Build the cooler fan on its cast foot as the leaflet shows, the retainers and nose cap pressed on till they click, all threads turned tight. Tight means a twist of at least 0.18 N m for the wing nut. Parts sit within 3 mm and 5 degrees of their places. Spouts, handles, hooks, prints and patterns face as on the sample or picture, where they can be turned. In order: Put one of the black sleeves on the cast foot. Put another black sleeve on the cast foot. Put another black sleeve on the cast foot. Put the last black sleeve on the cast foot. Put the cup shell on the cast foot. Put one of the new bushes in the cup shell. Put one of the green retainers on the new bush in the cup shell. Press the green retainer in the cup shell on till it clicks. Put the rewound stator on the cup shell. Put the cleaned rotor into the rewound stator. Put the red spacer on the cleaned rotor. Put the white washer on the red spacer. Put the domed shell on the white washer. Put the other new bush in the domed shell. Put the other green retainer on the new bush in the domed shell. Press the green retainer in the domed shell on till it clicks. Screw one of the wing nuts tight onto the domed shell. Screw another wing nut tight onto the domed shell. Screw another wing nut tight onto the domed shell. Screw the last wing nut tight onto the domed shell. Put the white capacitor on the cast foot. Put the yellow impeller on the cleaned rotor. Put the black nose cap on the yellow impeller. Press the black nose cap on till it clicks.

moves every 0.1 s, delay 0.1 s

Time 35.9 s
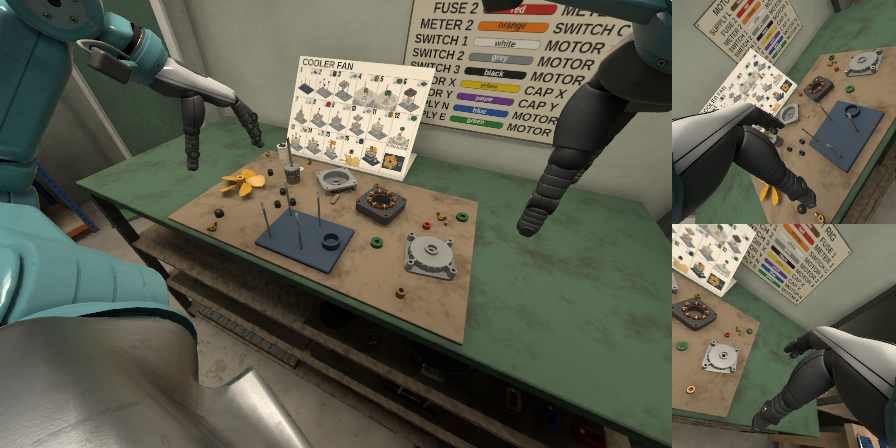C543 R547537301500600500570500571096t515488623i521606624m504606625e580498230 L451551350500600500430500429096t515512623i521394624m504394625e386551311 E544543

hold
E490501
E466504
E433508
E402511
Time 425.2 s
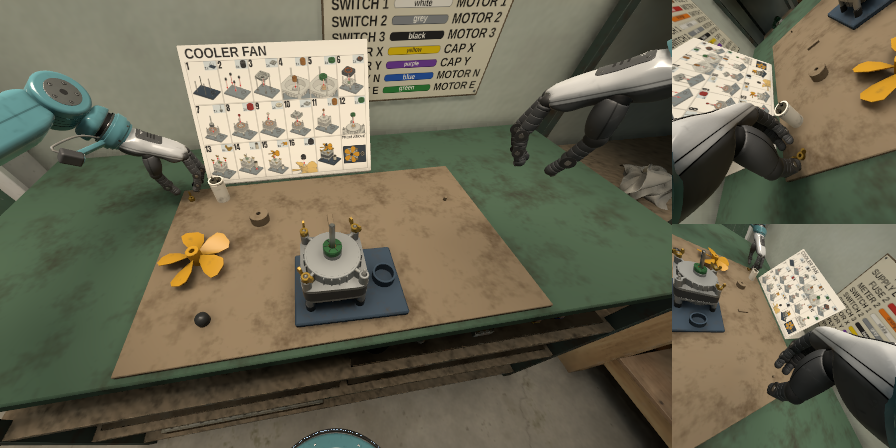C548 R569553328500600500429500571024t515528625i523566626m506567626e626526256 L412593360499600500410499457024t515473625i524434626m506434625e382545283 E500548

L500513499
L500507500
hold
hold
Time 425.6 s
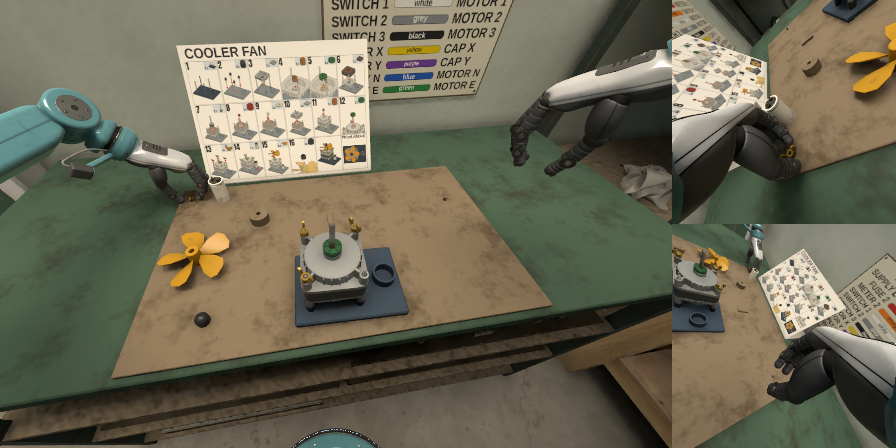C548 R569553328500600500429500571024t515528625i523566626m506567626e626526256 L412597360499600500410499457024t516473625i524434626m506434625e382547283 E500548

Lt500496500i500503500m500503500
Lt500493500i500506500m500505500
Lm500505500
Lt500493500i500506500m500505500
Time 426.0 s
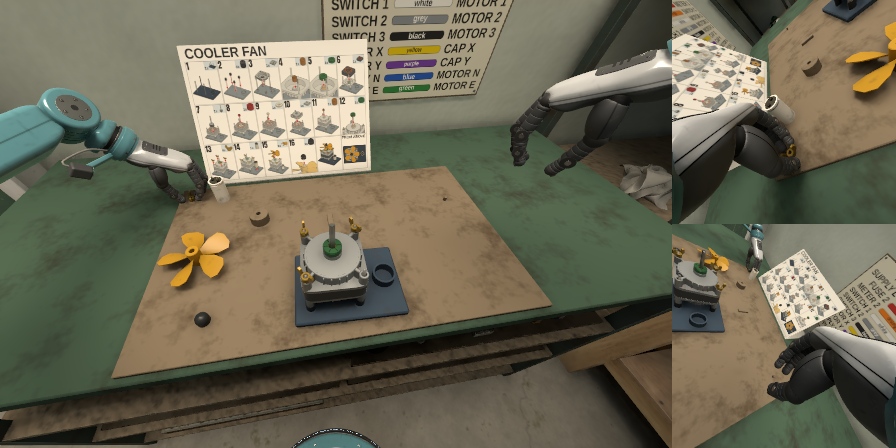C548 R569553328500600500429500571024t515528625i523566626m506567626e626526256 L412597360499600500410499457015t516468625i524438626m506438625e382547283 E500548

Lt500493499i500506500m500505500
Lt499493499i500506500m500505500
Lt499494500i500506500m500505500
Lt500499500i500502500m500501500
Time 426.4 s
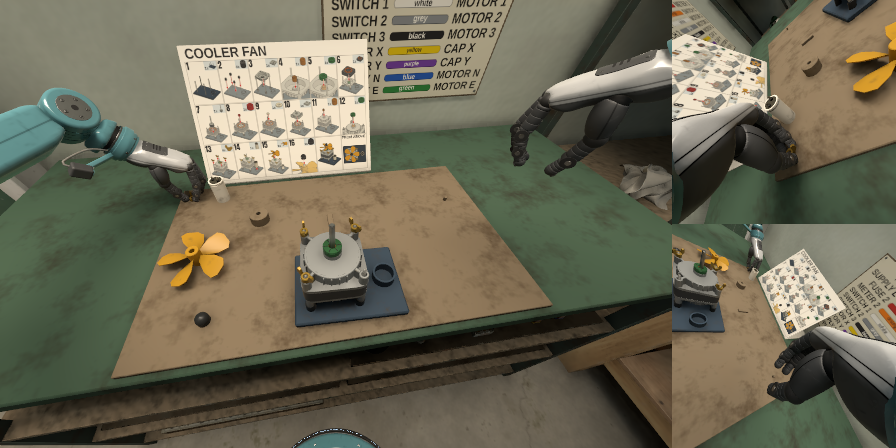C548 R569553328500600500429500571024t515528625i523566626m506567626e626526256 L412597360499600500410499457005t515463625i524444626m506443626e382547283 E500548

Lt501495498i499503499m500502499
Lt502491497i499504498m500503498
hold
Lt501491497i499506498m500505498
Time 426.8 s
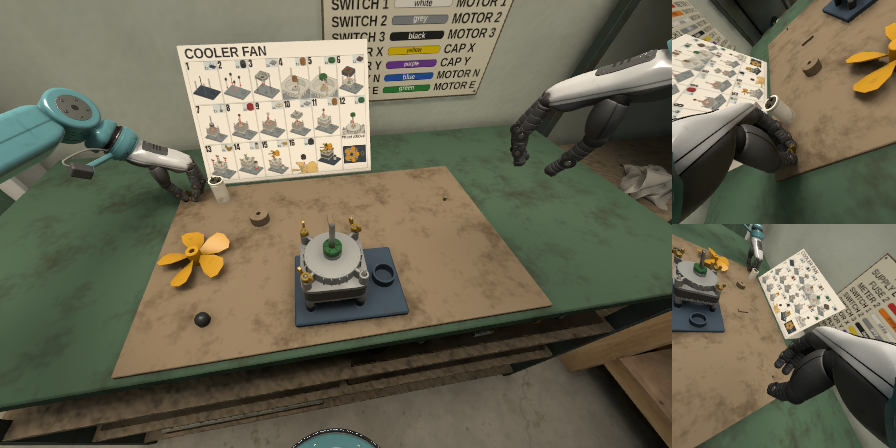C548 R569553328500600500429500571024t515528625i523566626m506567626e626526256 L412597360499600500410499457004t515462625i524444626m507443626e382547283 E500548

hold
hold
L500496500
L500489499
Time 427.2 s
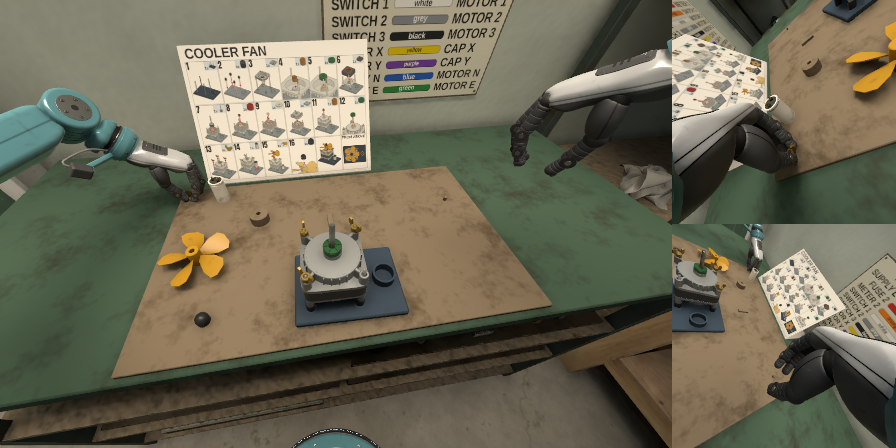C548 R569553328500600500429500571024t515528625i523566626m506567626e626526256 L412597360499600499410499457003t515462625i524445626m507443625e382547283 E500548

L503477498
L509470495
L522468486500501500500
L535472476500502500500e489486488
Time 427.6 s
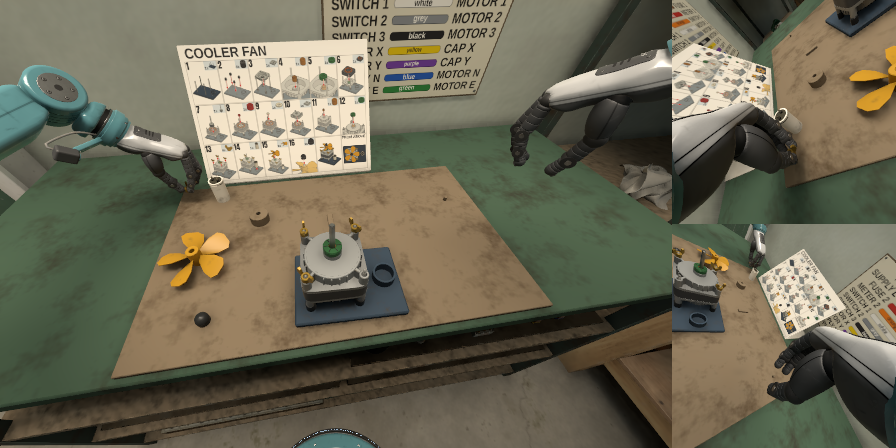C548 R569553328500600500429500571024t515528625i523566626m506567626e626526256 L416586357499600500409499458003t515462625i524445626m507443625e380543281 E500548

L542475471500503500500
L544478469500503500500
L545479469
L545478469499503499500
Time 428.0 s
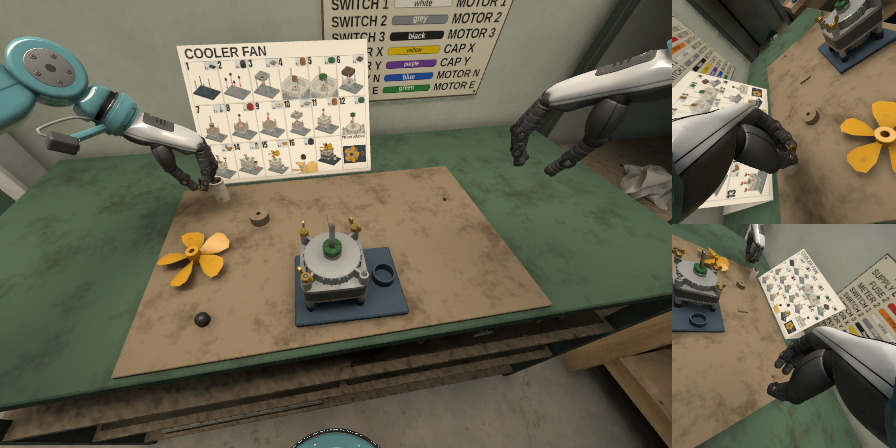C548 R569553328500600500429500571024t515528625i523566626m506567626e626526256 L434576345498600500408498461003t515462625i524445626m507443625e377538277 E500548

L545478469499503499500
L545479470500503499500e505485504
L545479470500503500500e507483506
L545478469499503500500
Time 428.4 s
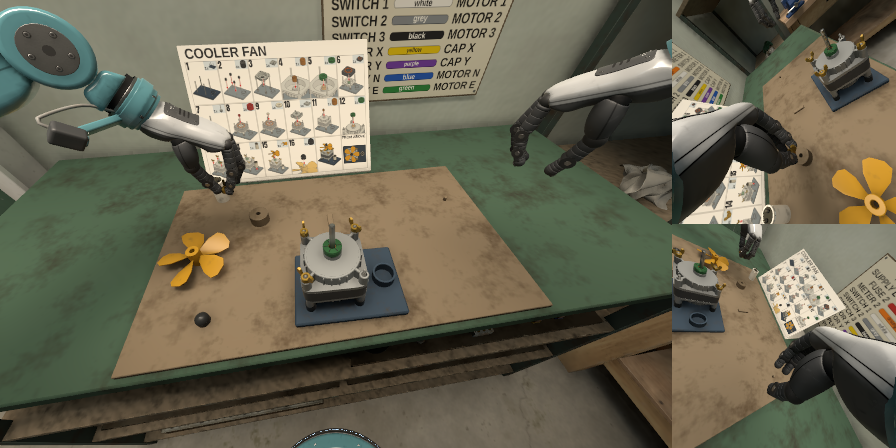C548 R569553328500600500429500571024t515528625i523566626m506567626e626526257 L453568332499600500406499465003t515462625i524445626m507443625e379533279 E500548

L545479469499503500500t502491497
L545479470
L545479469500502499500
L545479469500503499500
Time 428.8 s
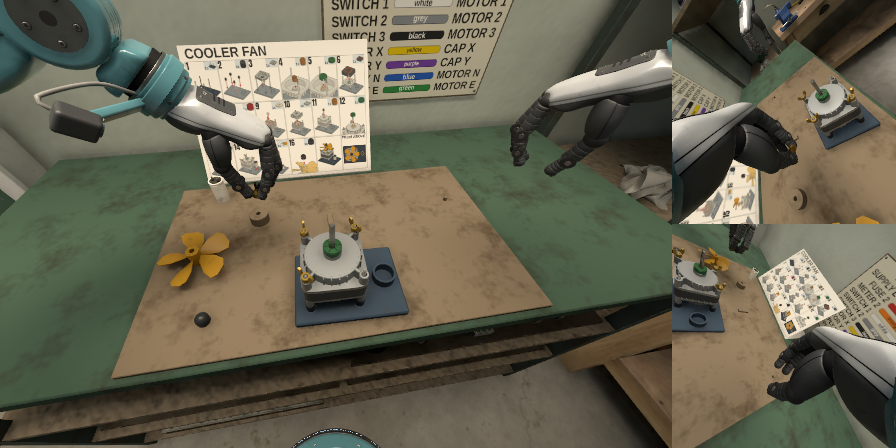C548 R569553328500600500429500571024t515528625i523566626m506567626e626526256 L472559319498600500405498468003t515462624i524445626m507444625e386527284 E500548

L545479470500503499500e525476514
L545479470500503499500
L545480469499503500500
L545484469
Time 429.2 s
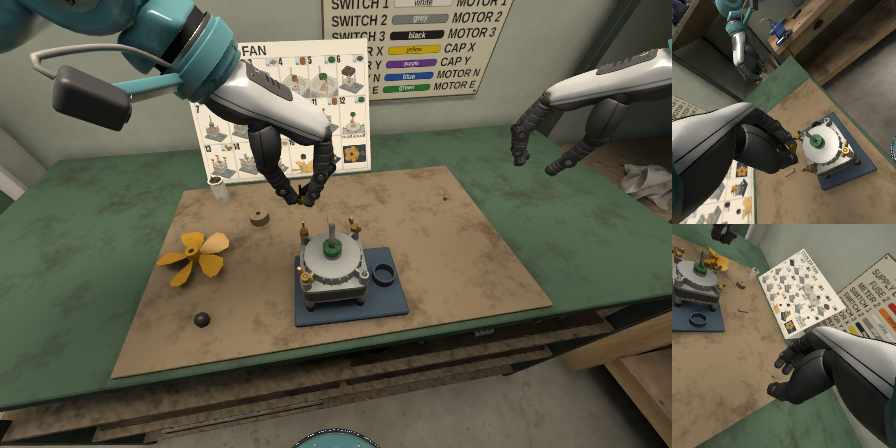C548 R569553328500600500429500571024t515528625i523566626m506567626e626526256 L490550306499600500404499472003t515462624i524445626m507444625e398516290 E500548

L542501471500502500500
L536520475500502499500
L522536484500502499500e516506510
L510543493e506512508
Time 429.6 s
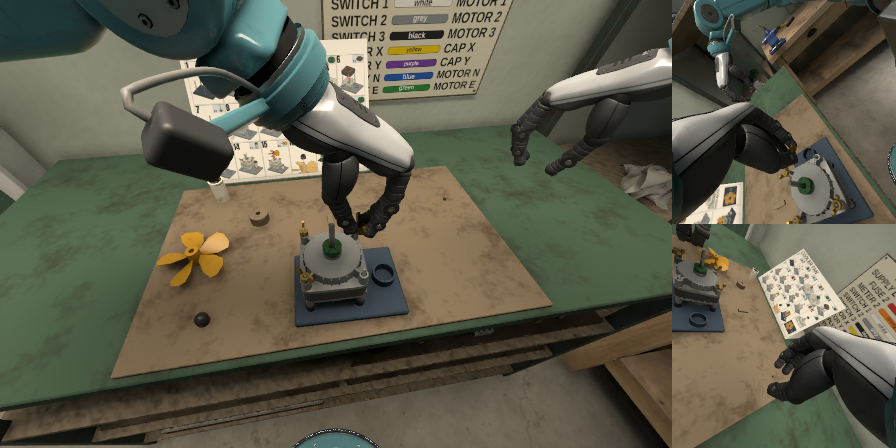C548 R569553328500600500429500571024t515528625i523566626m506567626e625526256 L505556296499600500403499474003t516462624i524445626m507444625e409513295 E500548

L502536499
L500525500
L500512500
hold
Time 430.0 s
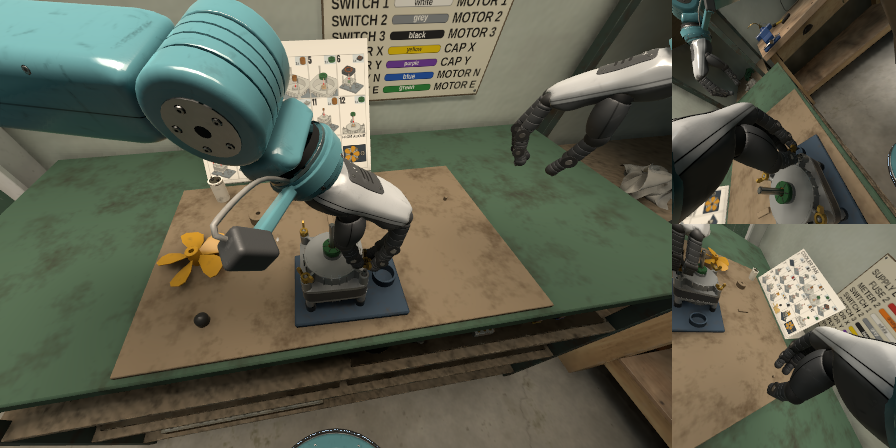C548 R569552328500600500429500571024t515528625i523566626m506567626e626526256 L505567296499600500403499475003t515462624i524445626m507444625e410518297 E500548

hold
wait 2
L500500501500497500500
L500500501500494500500
L500501500500491500500
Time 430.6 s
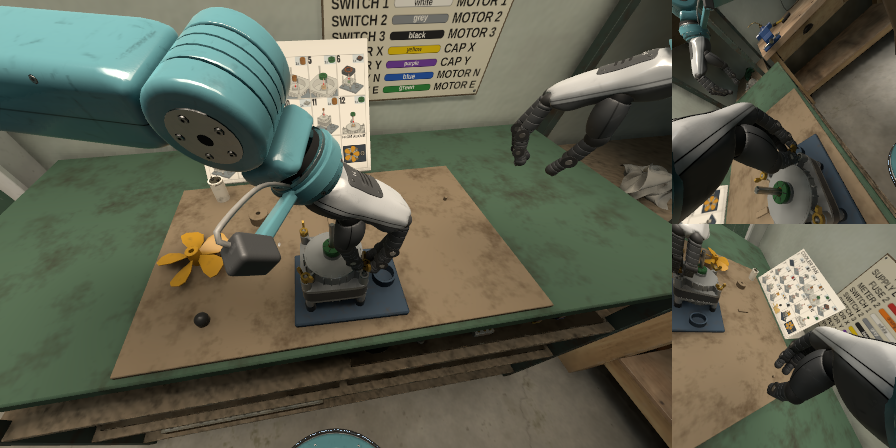C548 R569552328500600500429500571024t515528625i523566626m506567626e626526256 L505567296499600500404499472003t515462624i524445626m507444625e410517297 E500548

L500501500500490500500
L500501501500491500500
L500501501500493500500
hold
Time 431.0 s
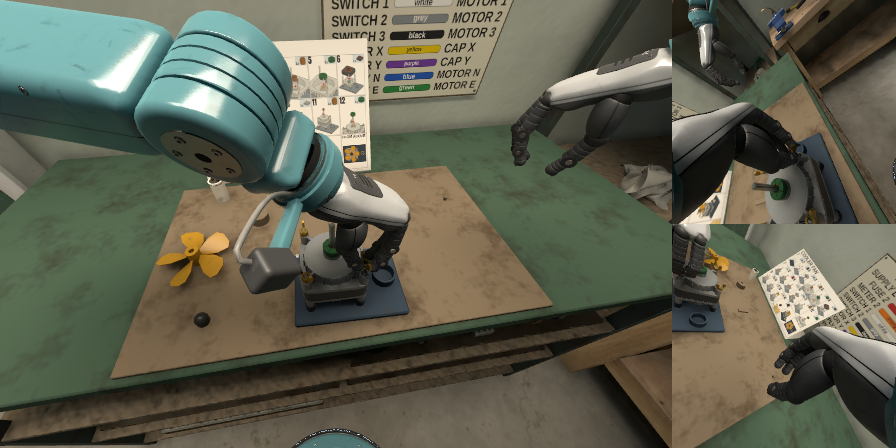C548 R569552328500600500429500571024t515528625i523566626m506567626e626526256 L505567296499600500408499460003t515462624i524445626m507444625e411515296 E500548

hold
hold
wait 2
L499501499t503491497
L499503499
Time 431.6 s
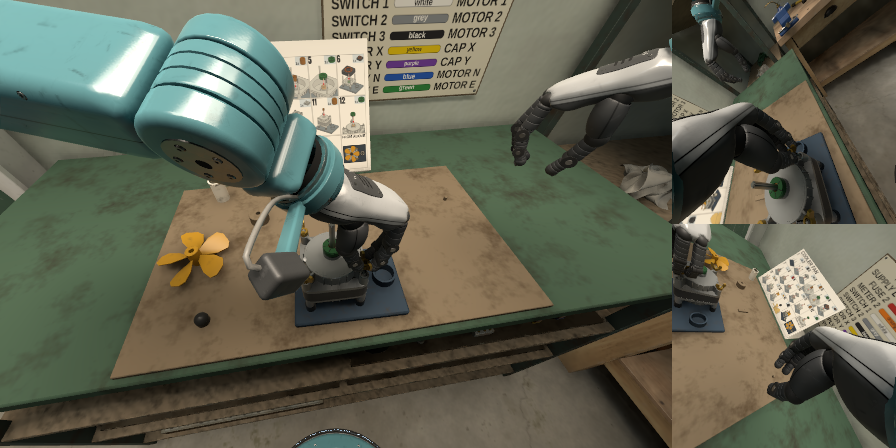C548 R569552328500600500429500571024t515528625i523566626m506567626e626526256 L505568296499600500409499458003t516462624i524445626m507444625e411515296 E500548

L499504499
L500505500
L500505500
L500505500
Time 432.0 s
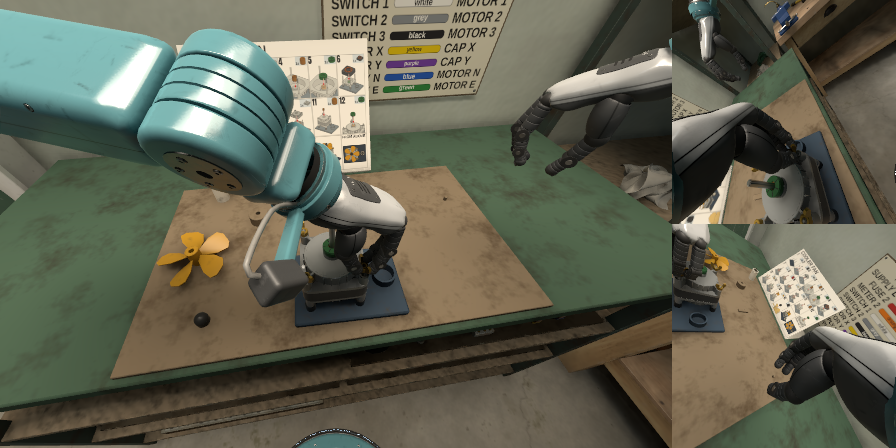C548 R569552328500600500429500571024t515528625i523566626m506567626e626526256 L505569296499600500409499458003t516463624i524445626m507444625e411516297 E500548

L500505500
L500506500
hold
L500505499
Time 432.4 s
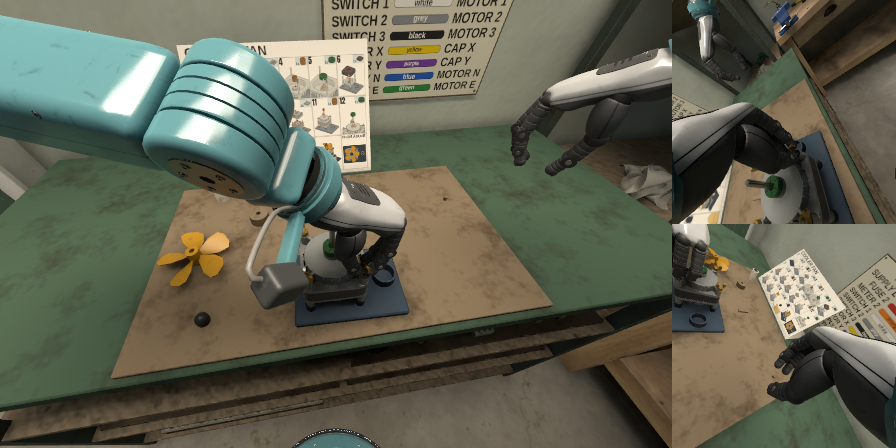C548 R569553328500600500429500571024t515528625i523566626m506567626e626526256 L505570296500600500409500458003t516463625i524446626m507445625e411517297 E500548

hold
hold
L500501499
L500498499500500501500t501490498i499504499m499502500
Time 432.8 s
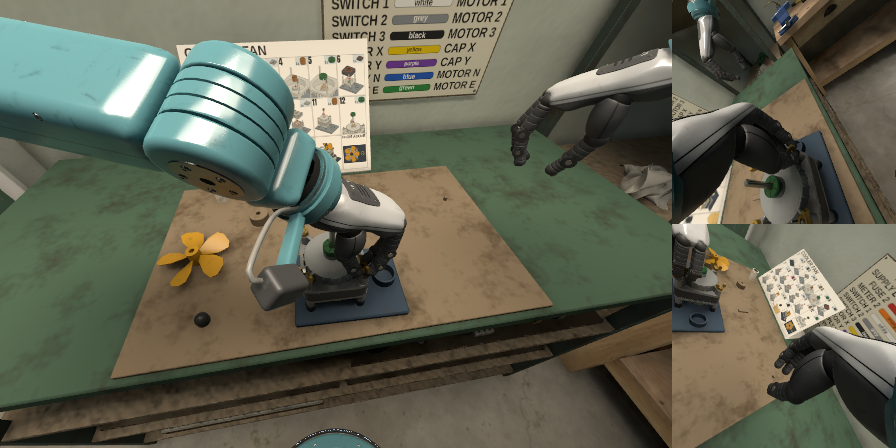C548 R569553328500600500429500571024t515528625i523566626m506567626e626526256 L505570296499600500409500458003t517463625i524446626m507445625e411517297 E500548

L501496498503500505500
L502495497506500508500
L502496498505500506500
hold
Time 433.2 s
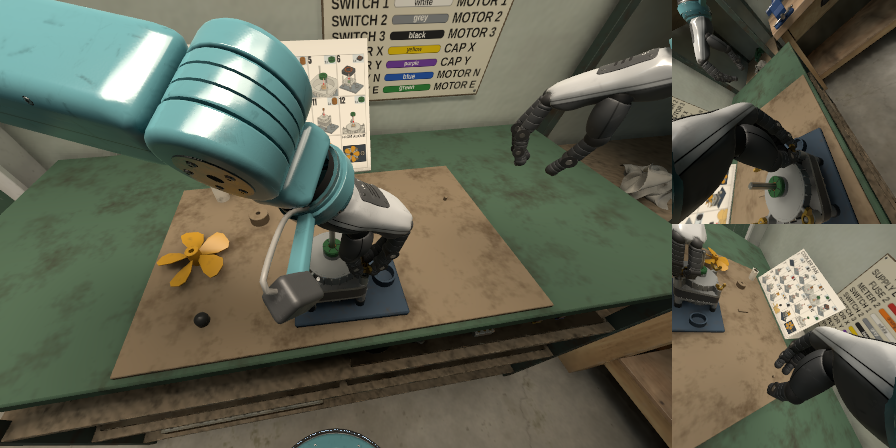C548 R569552328500600500429500571024t515528625i523566626m506567626e625526256 L505568295492599506409495458003t516462625i525444626m506444626e415512297 E500548

hold
hold
hold
L501500500500502500500
L500500500500505500500e498499499
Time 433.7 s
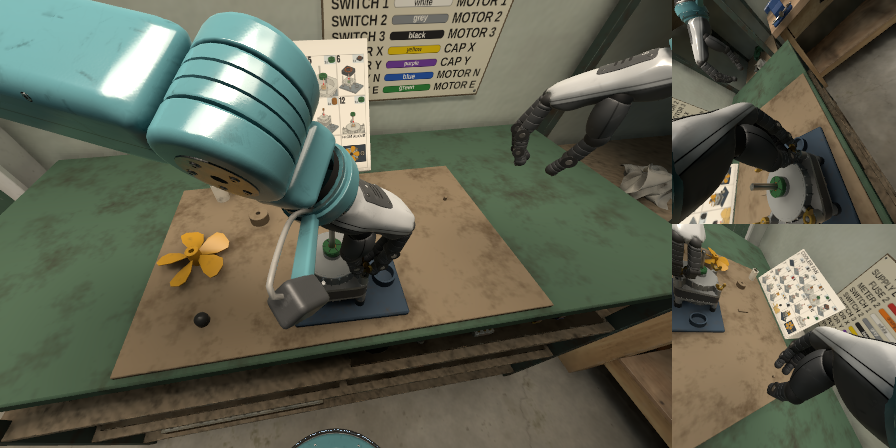C548 R569552328500600500429500571024t515528625i523566626m506567626e626526256 L505568296491599506409495459003t516462625i525444626m506444626e415512297 E500548

L500500500500509500500
L500499500500512500500
L500500501500515500500t500491497i498506498m500504498
L500499501500516500500
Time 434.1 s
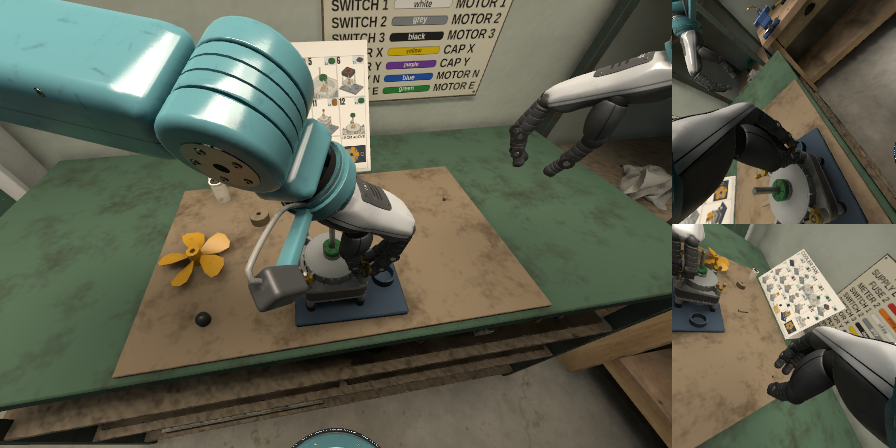C548 R569553328500600500429500571024t515528625i523566626m506567626e626526256 L505569296492599507404495474003t516462625i524444626m506444626e414515297 E500548

L500499500500516500500
L500499500500516500500
L500499500500515500500
L500499500500513500500
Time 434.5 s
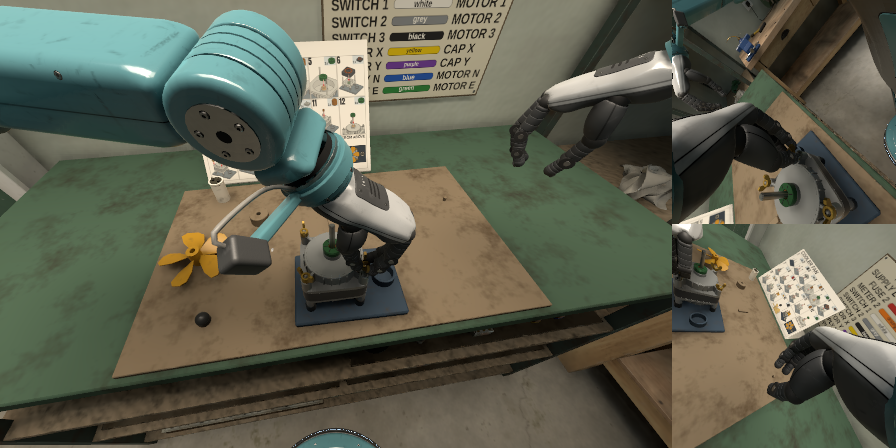C548 R569553328500600500429500571024t515528625i523566626m506567626e626526256 L506568296494599509400495497003t516462625i524444626m506444626e412519298 E500548

L500500500500510500500
L500500501500506500500
L500500500500503500500
hold
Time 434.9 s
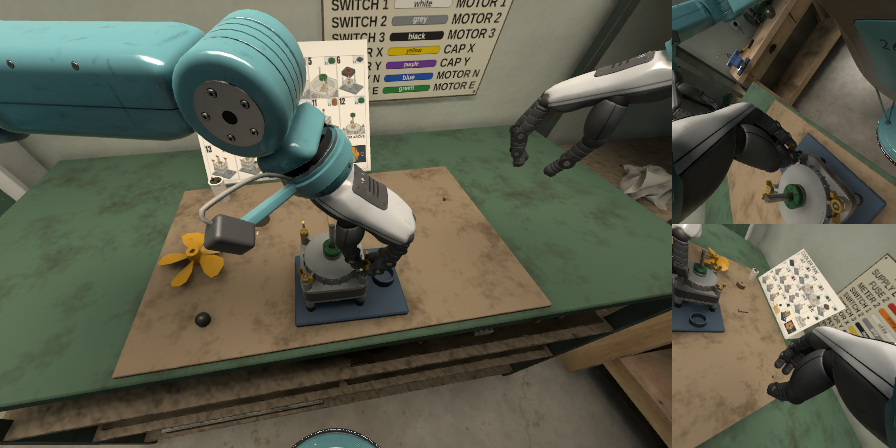C548 R569553328500600500429500571024t515528625i523566626m506567626e626526256 L506568296495599509400495507003t516462625i524444626m506444626e412521299 E500548

L500500500
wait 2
L499502499
L499503498
L499504499
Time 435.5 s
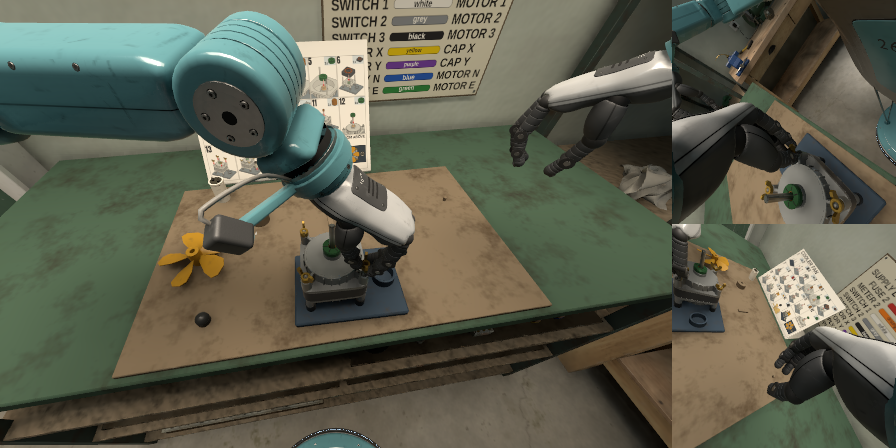C548 R569553328500600500429500571024t515528625i523566626m506567626e626526256 L505569296495599509400495507003t516462625i524444626m506444626e412522299 E500548

L500504500
L500504500t499492497m500503498
L500503499
L500502499
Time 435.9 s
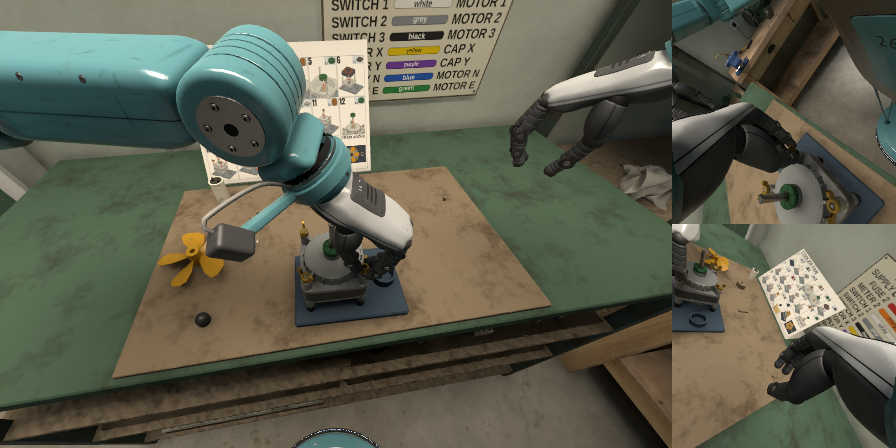C548 R569553328500600500429500571024t515528625i523566626m506567626e626526256 L505570296495599509400495507003t515462625i524445626m506444625e412522299 E500548

hold
hold
L500503500
L500505500
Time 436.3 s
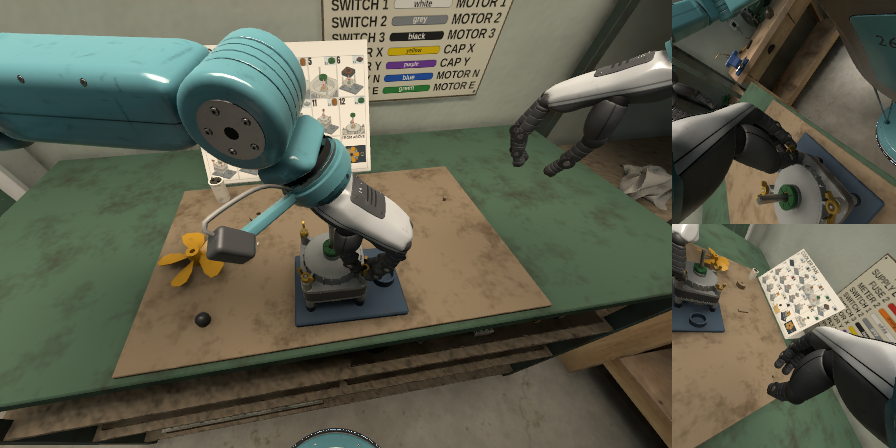C548 R569553328500600500429500571024t515528625i523566626m506567626e626526257 L505571296496599509400495507003t515462625i524445626m506444625e412523299 E500548

hold
hold
Lt502492498
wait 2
Lt501496499i500503499m500502499
Lt499500500i500501500m500501500
Lt500501500i500499500m500499500
Lt500502500i499498500m500498500
Lm500498500
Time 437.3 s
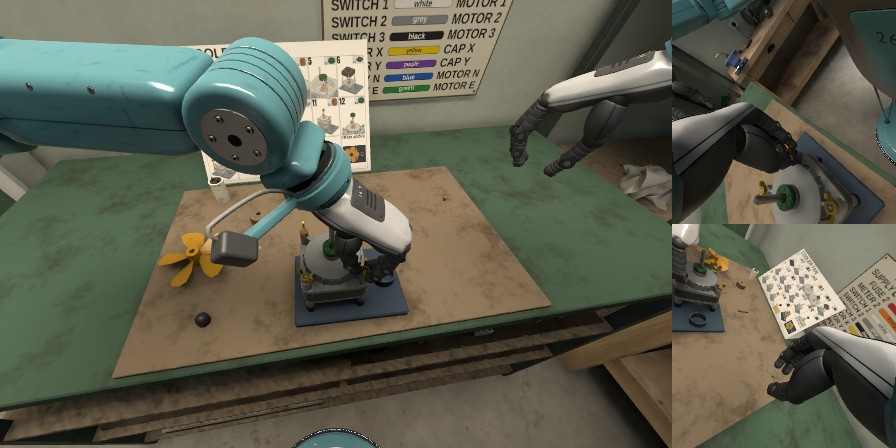C548 R569553328500600500429500571024t515528625i523566626m506567626e626526256 L505572296495599509400495507006t514464625i524444626m506442626e412523299 E500548

hold
Li500499500m500499500
hold
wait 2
L500498502495500498500
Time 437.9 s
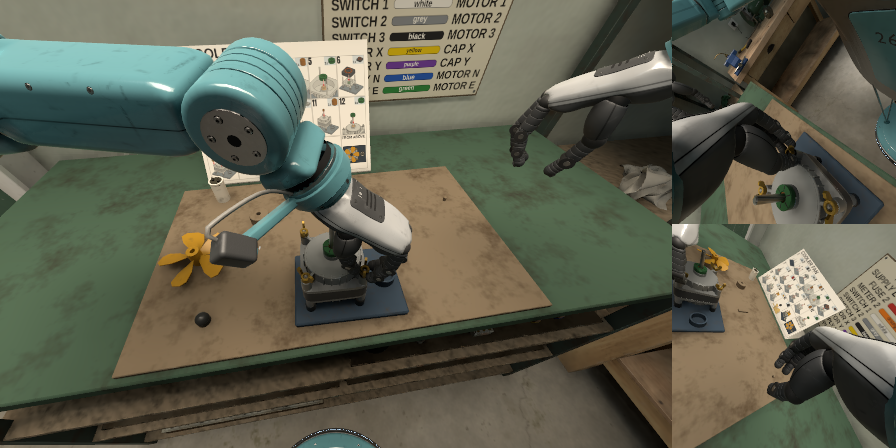C548 R569553328500600500429500571024t515528625i523566626m506567626e626526256 L505572296495599509400495507009t514465625i523442626m506440626e412523299 E500548

L500497503490503496500
L500498502492520497500
L500500501497539499500i500499500m500502500
L501500500499550500500e528522512
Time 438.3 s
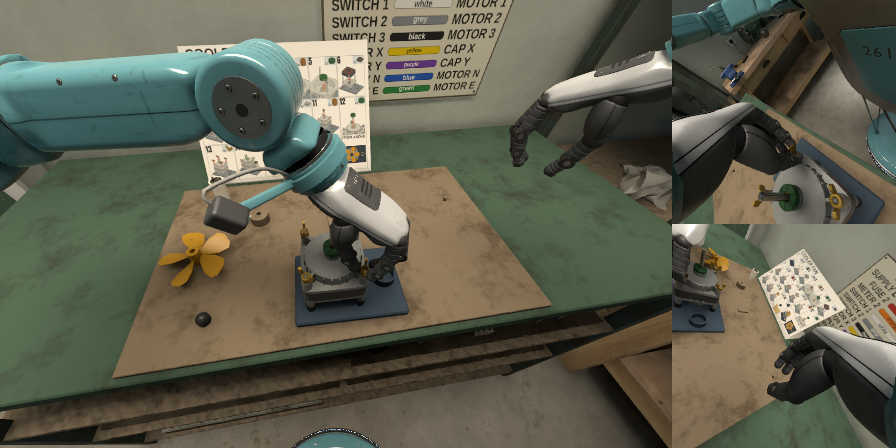C548 R569553328500600500429500571024t515528625i523566626m506567626e626526256 L506571296499600500406499534009t514465625i524441626m506440626e414532302 E500548

L501500500500552500500
L501500500500552499500i500500499
L500500500500552500500i500501499
L500500500501552500500t500499499i500502499e548501503
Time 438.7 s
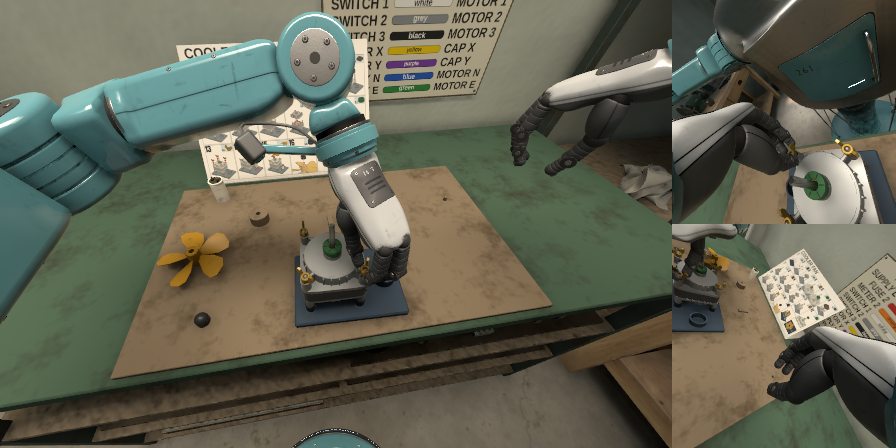C548 R569553328500600500429500571024t515528625i523566626m506567626e626526256 L506570296500600500453500588010t515466625i524439626m506442626e430538305 E500548

L500500500501552500500t500498499e546490499
L500500500501552500500i500503499e544479496
L500499500500545500500
L500491500500507501500i500503499e508490498
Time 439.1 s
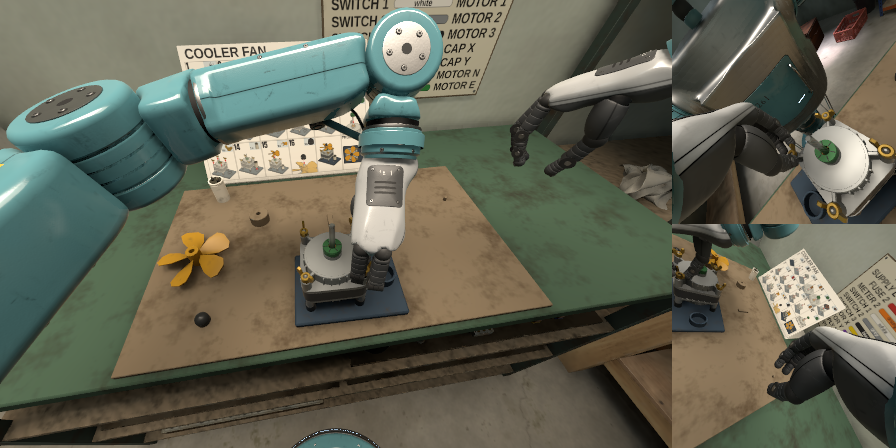C548 R569553328500600500429500571024t515528625i523566626m506567626e625526256 L506570296500600500522500597010t515466625i524439626m506442626e448533304 E500548

L499485500501466500500t500497499i500504499e473489502
L498487501501443500500e449489502
L499495501500438500500t500499500i500501500e443493499
L500499500499436500500t500501500i500499500e442491494
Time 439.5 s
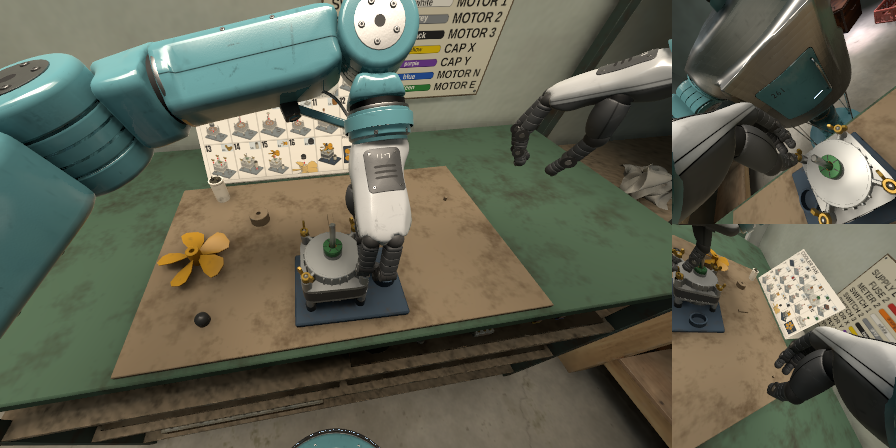C548 R569553328500600500429500571024t515528625i523566626m506567626e626526256 L506566296499600501461499592006t515463624i524443625m506442626e433529304 E500548

L500500500500437499500
L499499500500439499500e449475483
L500499500500441498500
L500499499500446498500e475457476
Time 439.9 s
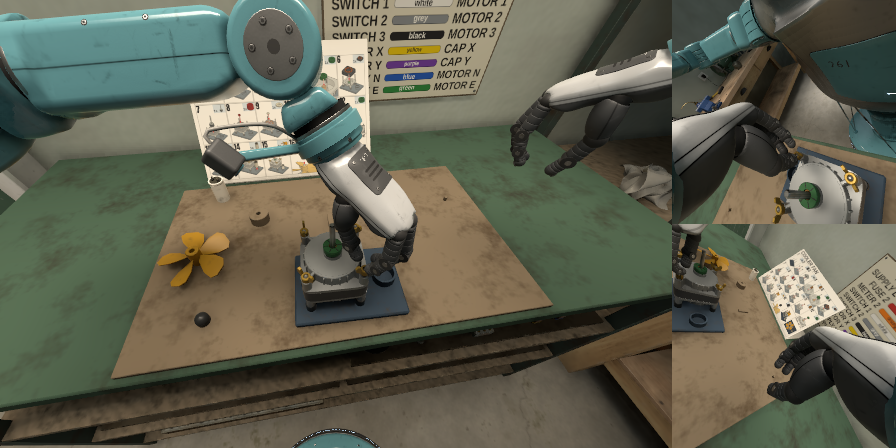C548 R569553328500600500429500571024t515528625i523566626m506567626e626526256 L506566296498600501405498530008t515464624i524442625m506442626e413519298 E500548

L500499498500453498500
L500499499499457499500e501450474
L501500499499457499500
L501500499500457499500
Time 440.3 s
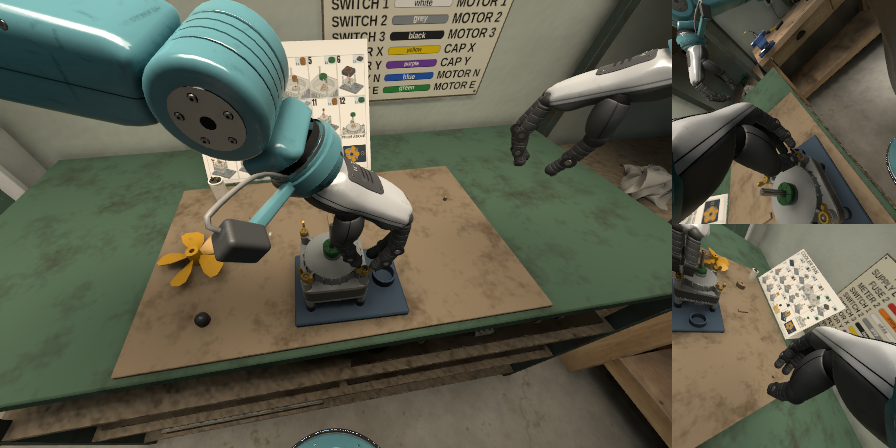C548 R569553328500600500429500571024t515528625i523566626m506567626e626526256 L506566296499600500406499466008t515465624i524442625m506442626e413499288 E500548

L500500499500456500500e523476489
L500500500499449500500e533484495
L501500501500442499500e545488499
L502499500501438499500e555490499
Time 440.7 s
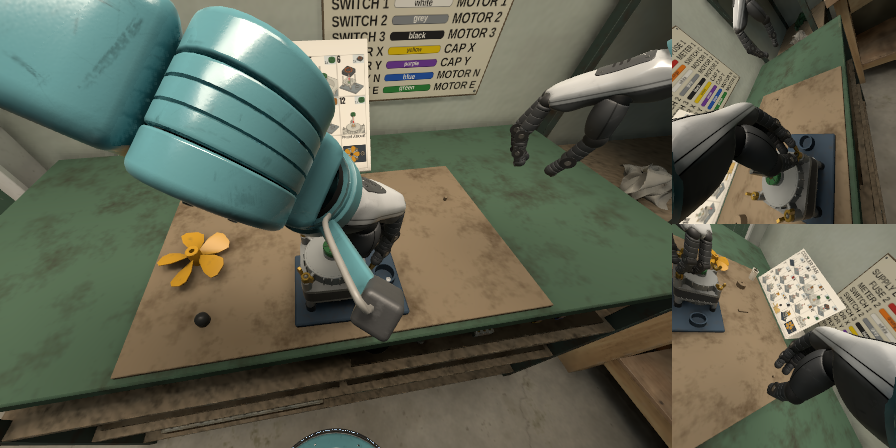C548 R569553328500600500429500571024t515528625i523566626m506567626e626526256 L506566296499600499451499413008t515465624i524442625m506442626e426490284 E500548

L501499499501441500500e555496500
L500500499500462500500
L500500499500485500500
hold
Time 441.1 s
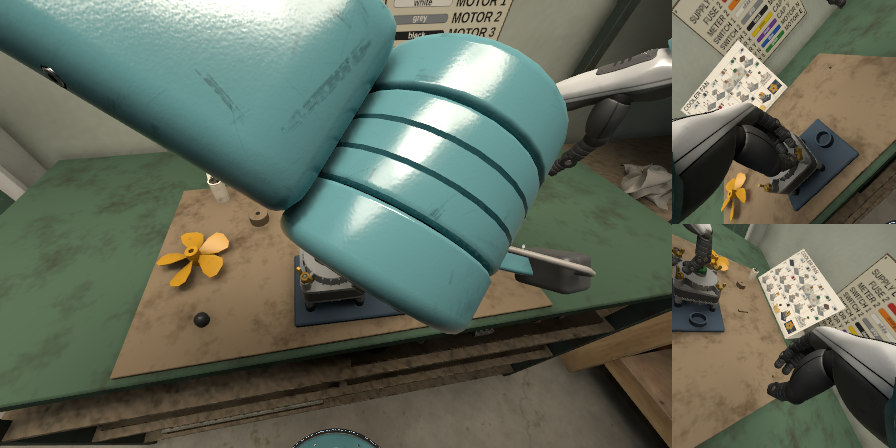C548 R569553328500600500429500571024t515528625i523566626m506567626e625526256 L506566296500600500505500400008t515465624i524442625m506442626e441489284 E500548

hold
hold
L501509500500506500500
L500517501500514500500
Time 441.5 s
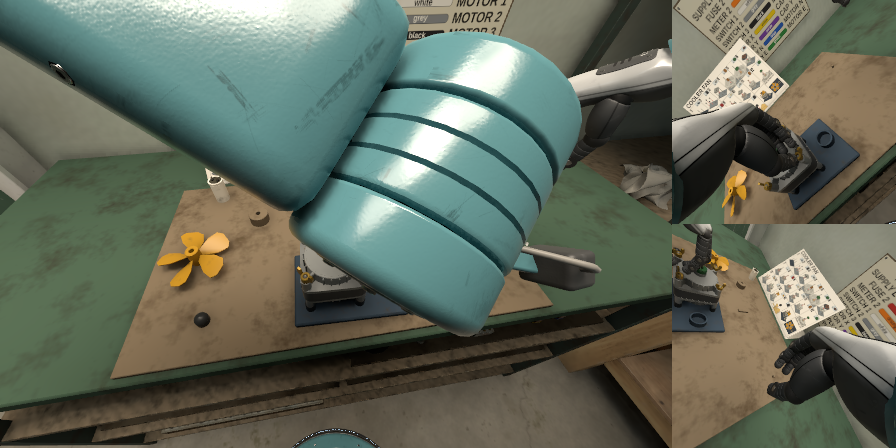C548 R569553328500600500429500571024t515528625i523566626m506567626e625526256 L506567296500600500502500400008t515465624i524442625m506442626e441489285 E500548

L500514501499533500500
L500506499499551500500i500501500e450520515
L499501499500557500500m500501499e442523512
L499501499500556500500t501494499i499504499m500504499e449522506
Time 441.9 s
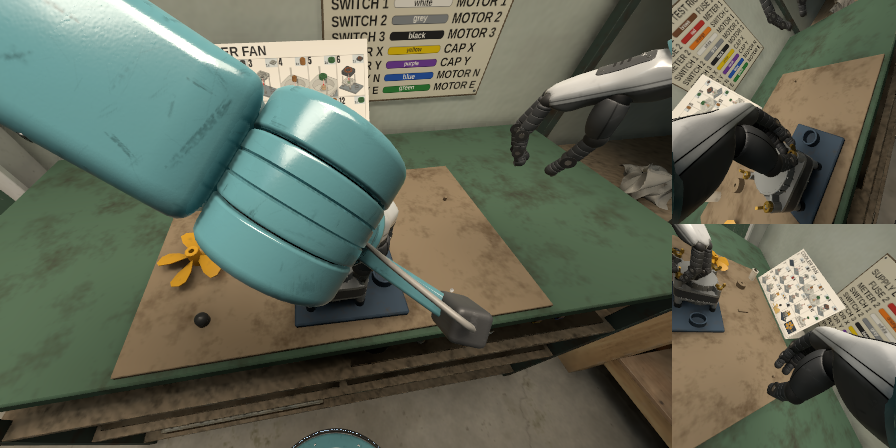C548 R569553328500600500429500571024t515528625i523566626m506567626e626526256 L506571296500600500444500417009t515465624i524440626m506442625e425497290 E500548

L499501500500551500500t501489497i498507498m500506498
L499500500500546500500t502487496i498508497m500506497
L500500500500543500500t501490497i499506498
L500501501500544500500t500495498m500504498e487549520
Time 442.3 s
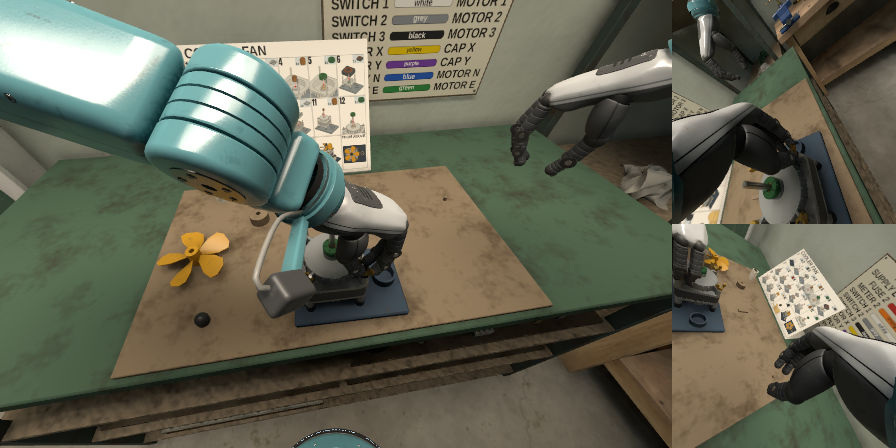C548 R569553328500600500429500571024t515528625i523566626m506567626e626526256 L506570296499600501404500471000t516457622i523442625m507445624e412507293 E500548

L500502500499545500500t499500500i500504499m500502499e495567525
L499502501499547500500t500501500i500503499m500501500e508565523
L499502501500552501500i500502499
L499502500500558501500t499503501
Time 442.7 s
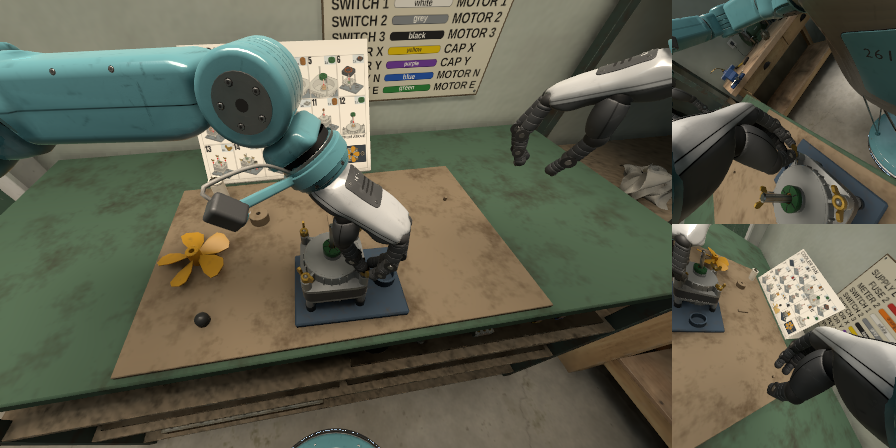C548 R569553328500600500429500571024t515528625i523566626m506567626e626526257 L506570296500600501407500536000t517458622i524442625m507445624e414530302 E500548

L500502500500561501500m499500500e547521513
L500502500499563500500t499502501m500501500
L500502500500564501500t499501501e559506505
L500502500500564501500i499504499e559492500
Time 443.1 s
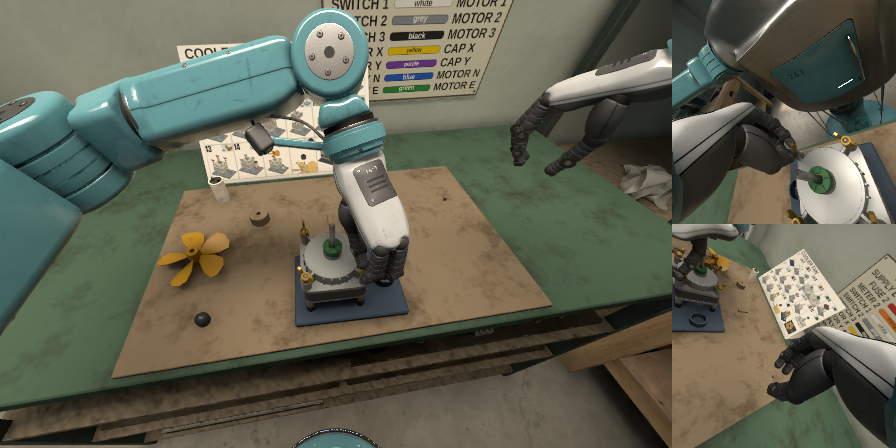C548 R569553328500600500429500571024t515528625i523566626m506567626e626526257 L506570296501600500469500595000t517458622i524441625m507445625e435537306 E500548

L500502500500564501500i499503499e555480494
L500501500500558501500t499503501e546480491
L500494500501519501500i500502500
L499487500501473502500t498504501m500499500e480488501
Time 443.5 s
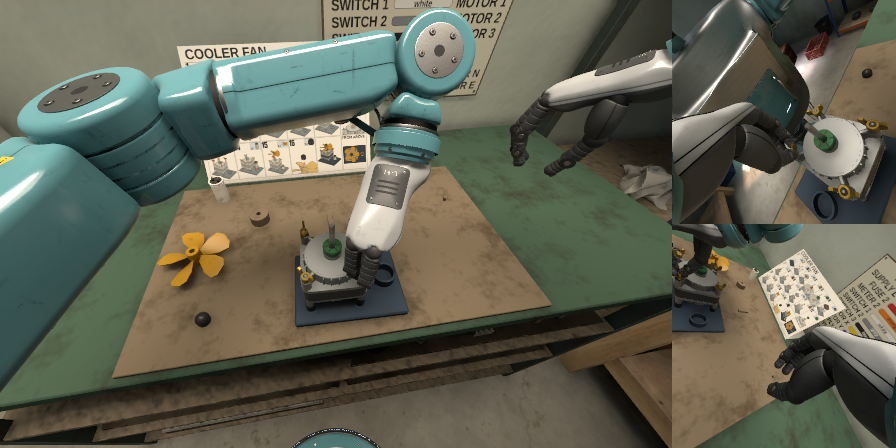C548 R568553328500600500429500571024t515528625i523566626m506567626e625526257 L506570296501600500534500594000t517459623i524442625m507446625e450530304 E500548

L498487501500446501500m500499500e457490504
L499493500500439500500t499504501i500499500m500496501e444492501
L500497499499437500500i500499500e441492497
L499499499499437500500
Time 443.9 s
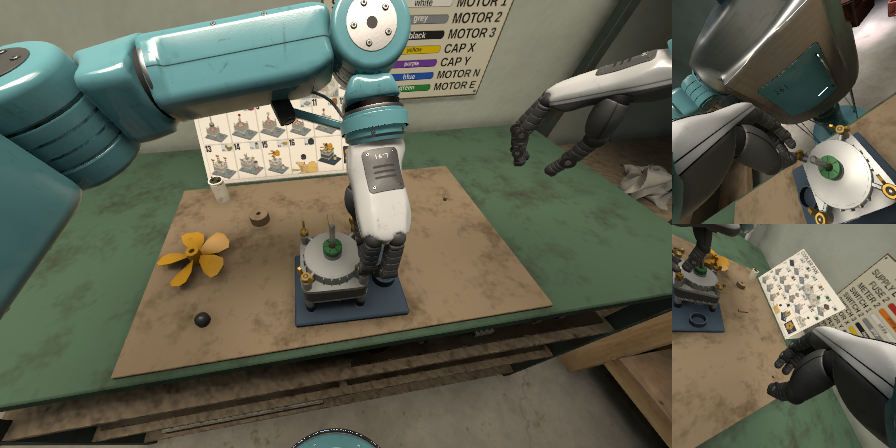C548 R569553328500600500429500571024t515528625i523566626m506567626e626526256 L506566296500600501455499589006t515463624i524442625m507443625e430526304 E500548

L499499500499437500500e448477485
L499499499500437500500
L500499498500443500500
L500499498499449499500e483453473
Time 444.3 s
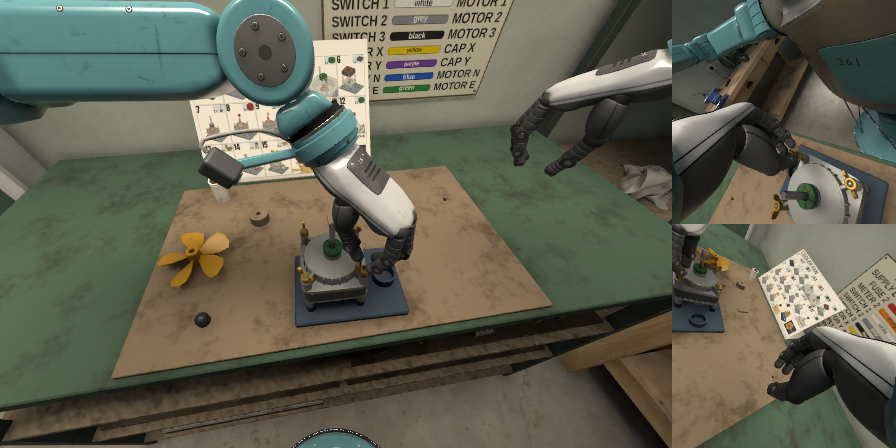C548 R569553328500600500429500571024t515528625i523566626m506567626e626526257 L506566296499600501403499523007t515464624i524442625m507442625e412514296 E500548

L500500500499453499500
L500499500500457499500e512440464
L501499499500459500500
L500500498500459500500e527458470
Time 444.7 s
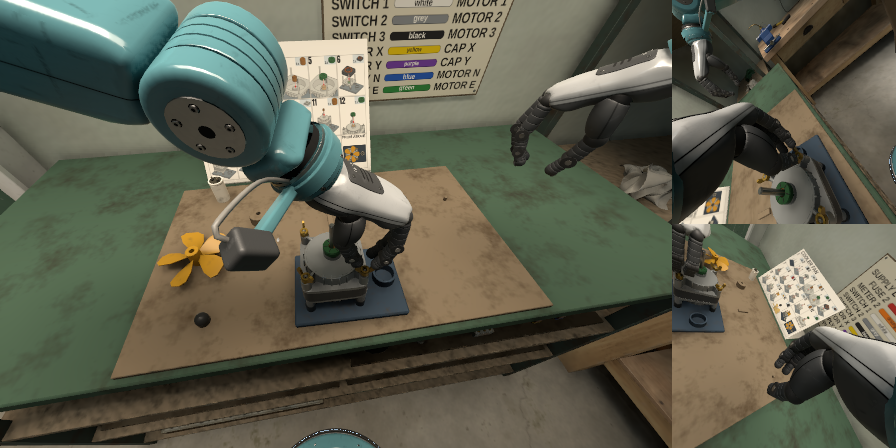C548 R569553328500600500429500571024t515528625i523566626m506567626e626526257 L506566296499600500408500461007t515464624i524442625m507442625e416491283 E500548

L500501499500456500500e524483490
L500500501500453499500e524501507
L501499501500448499500e532508516
L502499500500442499500e545510516
